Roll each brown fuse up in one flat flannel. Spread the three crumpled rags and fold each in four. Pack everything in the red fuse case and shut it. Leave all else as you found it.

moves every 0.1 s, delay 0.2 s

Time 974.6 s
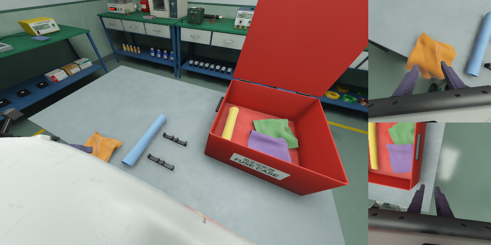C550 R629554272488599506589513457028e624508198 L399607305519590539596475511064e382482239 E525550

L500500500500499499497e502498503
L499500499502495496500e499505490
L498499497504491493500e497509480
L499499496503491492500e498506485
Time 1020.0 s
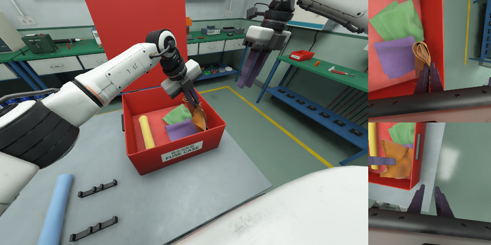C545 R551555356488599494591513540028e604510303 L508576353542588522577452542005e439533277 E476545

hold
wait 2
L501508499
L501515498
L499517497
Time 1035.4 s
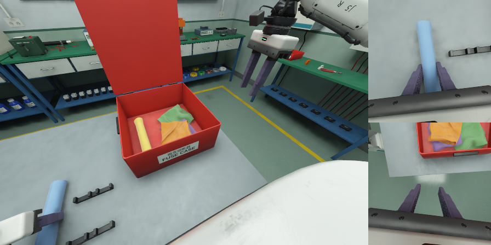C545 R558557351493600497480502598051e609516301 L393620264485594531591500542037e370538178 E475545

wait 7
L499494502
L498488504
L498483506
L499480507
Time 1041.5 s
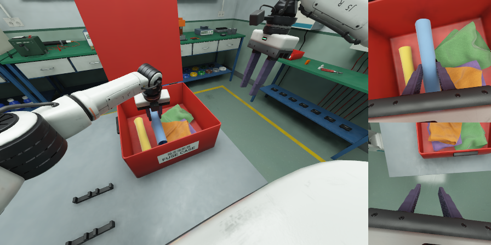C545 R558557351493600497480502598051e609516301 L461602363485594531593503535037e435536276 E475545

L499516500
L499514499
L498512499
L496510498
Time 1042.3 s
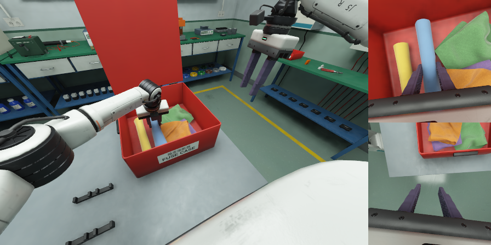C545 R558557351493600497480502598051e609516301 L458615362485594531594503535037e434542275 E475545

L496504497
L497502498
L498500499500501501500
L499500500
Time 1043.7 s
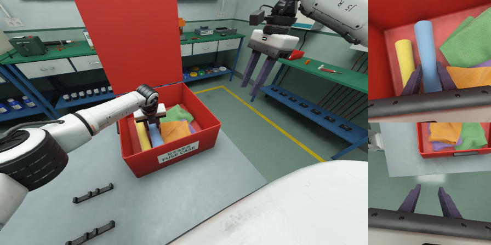C545 R558557351493600497480502598051e609516301 L456618361485594531594504535040e431544274 E475545

hold
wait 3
L500499500
L500495499
L500490499
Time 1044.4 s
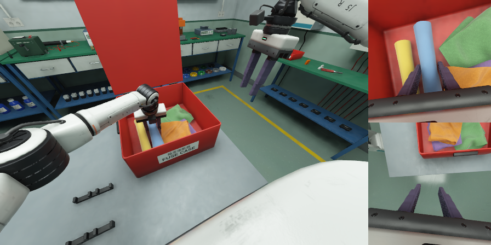C545 R558557351493600497480502598051e609516301 L456618361485594531594504535048e432544274 E475545

L501484498
L502479497
L501475497
L501473496
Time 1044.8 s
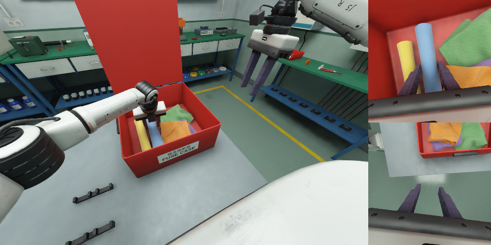C545 R558557351493600497480502598051e609516301 L456613360485594531594503535048e430540274 E475545

L503471495499500499500
L504469494497500499500
L505467493496500498500
L506467493495500498500
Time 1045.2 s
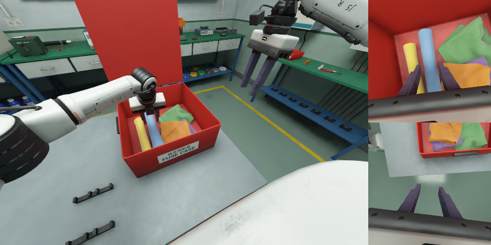C545 R558557351493600497480502598051e609516301 L457600359486594530594503535048e428533274 E475545

L505471494495500498500
L504477495495500498500
L502487497
L501496499
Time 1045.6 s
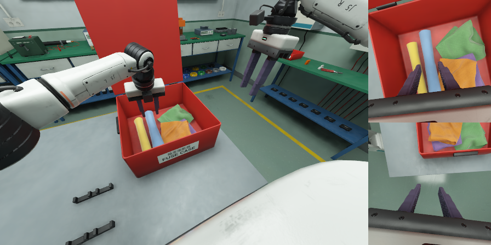C545 R558557351493600497480502598051e609516301 L459587356489597524594502534048e431526275 E475545

hold
L500500500
E501498
E510481
E526452
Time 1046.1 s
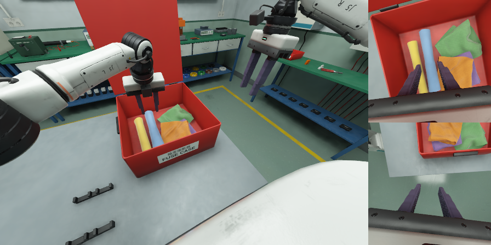C545 R558557351493600497480502598051e609516301 L460584355489597522594503534048e431526275 E475545

E544420
E554402
E553403
E541425
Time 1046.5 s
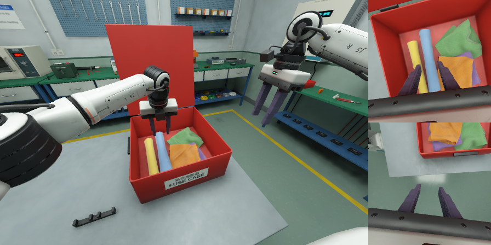C529 R576564337492600498495502600051e619523279 L480591356493597523598503519048e439532281 E484529

hold
hold
hold
hold
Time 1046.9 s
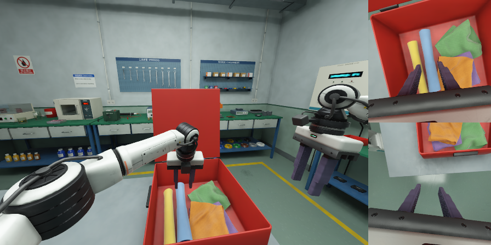C514 R591570324492600499509502600051e625529261 L498598356496597524600503506048e448539287 E492514

hold
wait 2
R502501497500500500504 L496488501503502497500
R505503494500500500508 L493476502505505495500
R505503491 L490468502507506493500
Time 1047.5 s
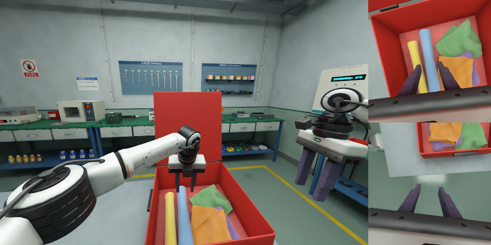C514 R591571323492600499509502600051e626530259 L498596356498597526600501504048e445538287 E492514

R506504490500500499512 L490467502508507492500
R507504490 L489468503508507492500
R507504490500500499504 L489472504508507492500
R508505489500500499500 L488477505509508492500
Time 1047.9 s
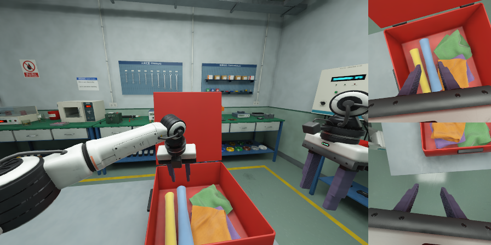C514 R594572319493600499510502600063e628533256 L494582357512592537599490493048e428534287 E492514

R508506488500500499504 L487481507509508492500
R508506488500500499500 L485483510510508492500
R509505487500500499504 L484484512511509492500
R509505487500500499500 L482485514512509492500
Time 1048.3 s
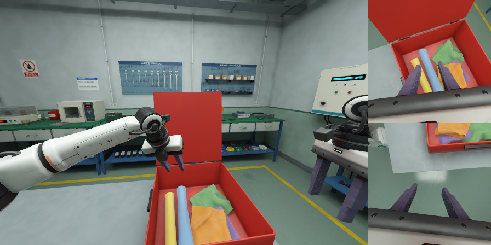C514 R598575314494600500510501600070e631536251 L488572360528584547596480479048e413536283 E492514

R509506487500500498505 L481485516513508492500
R509506487 L481485518514508492500
R508506487500500499504 L480486519514508492500
R508506487 L479487520514507493500
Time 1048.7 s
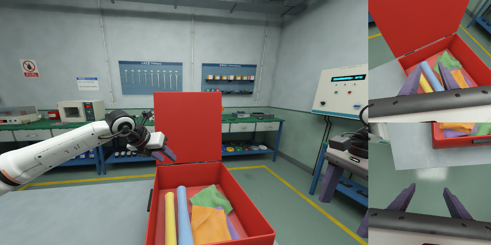C514 R602577308496600500510500600079e633541246 L480566367544569558589475462048e399542278 E492514

R509506488499500499504 L479487521515505493500
R508505489499500499500 L480488522515504493500
R507505489500500499504 L480489522515504494500
R507505489 L481489521514503495500
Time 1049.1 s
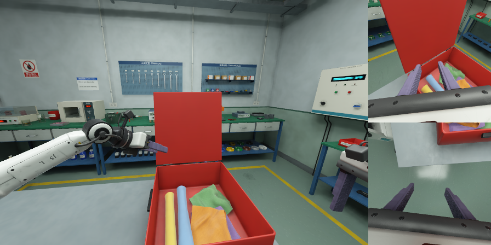C514 R605580303497600500510500600087e634545241 L471560376556550567583475449048e392550273 E492514

R507505490500500499504 L482490520514502495497
R506504491e502499488 L482491519513500495497e498511498
R505503492500500499504 L482492518512499496500e501515498
R505503493 L484492516511499496497e503515500
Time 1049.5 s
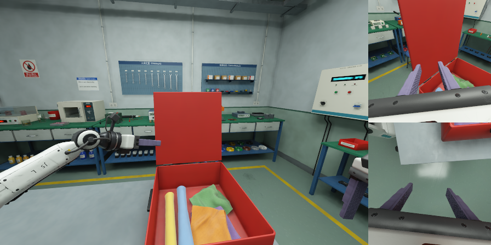C514 R608582298499600500510500600095e635548235 L462556385561531573579481442048e390557271 E492514

R504503495500500499500e501501494 L487495515509499497500e505513502
R502502497 L489493513508499497500
L492494509506499498500
L495497505503499499500
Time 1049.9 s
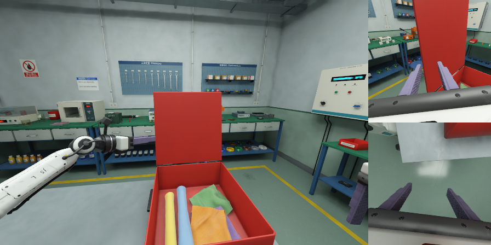C514 R610583296500600500510500600099e635548233 L456552392561516577579485440045e393563271 E492514

hold
hold
L505501505501500500500
L509502512
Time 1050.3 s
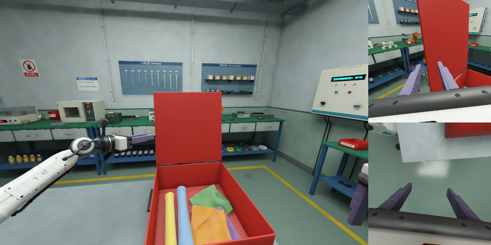C514 R610583296500600500510500600099e635548233 L455551393561514578579486441045e393564272 E492514

L513503515
L514502516
L513502517501499500500
L513502517
